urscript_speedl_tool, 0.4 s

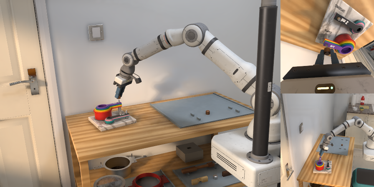R -143 440 1535, -36 90 22, -53 0 -85, 21. Base. Camera 571, -2 27 96, 100 6 0

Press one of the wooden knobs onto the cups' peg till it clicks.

speedl(in_tool([0.004, -0.002, 0.005, 0.00, 0.00, 0.00]), a=5)
rq_move(230)
set_base([0.000, 0.000, 0.000])
